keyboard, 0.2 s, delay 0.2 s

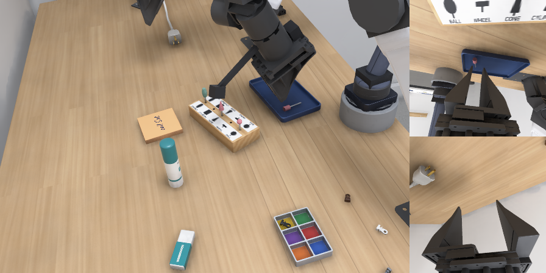R -164 411 892, -58 81 -7, -7 -14 -99, 75. L 88 495 665, 44 89 16, -33 -1 94, 21. Camera 540, -8 66 75, 99 11 0

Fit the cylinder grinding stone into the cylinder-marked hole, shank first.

L> d4 f2 l2 x1
